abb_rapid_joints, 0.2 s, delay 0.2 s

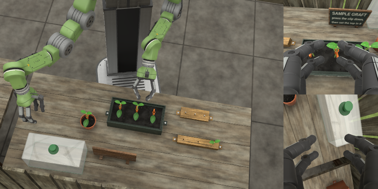R joints 39 29 38 59 142 147 118, 576 -491 253, 37 14 -92, 85 -45 27, 53, tips 18 -35 147, 18 34 147, -18 34 147, -18 -34 147. L joints -29 -49 72 87 7 -70 125, 509 8 188, 76 -22 -61, -27 -96 2, 24, tips 18 20 146, 18 -20 146, -18 -20 147, -18 20 146. Torso joints 781. Base. Camera 1272 -168 1817, -43 9 -90, 12 99 4
T_ROB_R: MoveAbsJ [39.1,28.9,38.2,58.6,142.4,146.5,117.8], vmax, fine, tool0;
T_ROB_R: g_MoveTo 52.8;
T_ROB_R: Set_thumb [18.4,-34.6,146.8];
T_ROB_R: Set_index [18.4,34.2,146.9];
T_ROB_R: Set_middle [-18.4,34.2,146.9];
T_ROB_R: Set_ring [-18.4,-34.2,146.9];
T_ROB_L: MoveAbsJ [-29.4,-48.9,72.4,87.5,7.3,-70.3,124.9], vmax, fine, tool0;
T_ROB_L: g_MoveTo 24.1;
T_ROB_L: Set_thumb [18.4,20.0,146.2];
T_ROB_L: Set_index [18.4,-20.0,146.3];
T_ROB_L: Set_middle [-18.4,-20.3,146.5];
T_ROB_L: Set_ring [-18.4,20.2,146.4];
Set_torso [780.8];
Set_base [0.0,0.0,0.0];

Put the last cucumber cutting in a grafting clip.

T_ROB_R: MoveAbsJ [39.0,28.9,38.1,58.6,142.5,146.4,117.9], vmax, fine, tool0;
T_ROB_R: g_MoveTo 53.2;
T_ROB_R: Set_thumb [18.4,-34.7,146.9];
T_ROB_R: Set_index [18.4,34.5,147.0];
T_ROB_R: Set_middle [-18.4,34.5,147.0];
T_ROB_R: Set_ring [-18.4,-34.5,146.9];
T_ROB_L: MoveAbsJ [-13.5,-46.5,70.9,85.1,14.8,-66.3,112.6], vmax, fine, tool0;
T_ROB_L: g_MoveTo 23.8;
T_ROB_L: Set_thumb [18.4,20.1,146.2];
T_ROB_L: Set_index [18.4,-20.1,146.2];
T_ROB_L: Set_middle [-18.4,-20.4,146.5];
T_ROB_L: Set_ring [-18.4,20.3,146.4];
Set_base [0.0,0.1,0.0];
